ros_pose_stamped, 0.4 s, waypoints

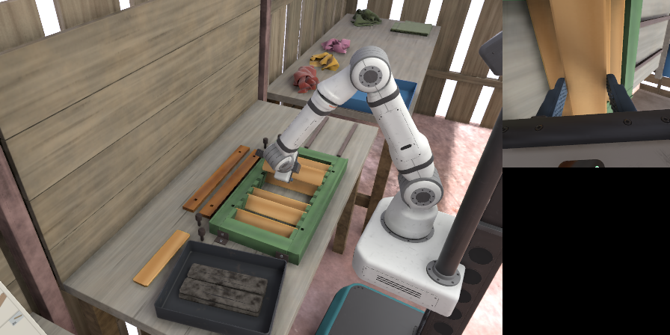R 476 -5 882, 6 -71 -71, 7 -70 71, 51. Base. Camera 13 1078 1733, 41 -70 -58, -86 -52 2
pose: {position: {x: 0.4758, y: -0.0049, z: 0.8821}, orientation: {x: 0.922, y: 0.043, z: 0.014, w: 0.383}}
gripper: {position: 0.0510}
base: {forward: 0.0000, left: 0.0000, turn_left: 0.000}

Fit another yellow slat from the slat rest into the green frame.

pose: {position: {x: 0.4738, y: 0.0006, z: 0.8646}, orientation: {x: 0.922, y: 0.043, z: 0.014, w: 0.384}}
gripper: {position: 0.0370}
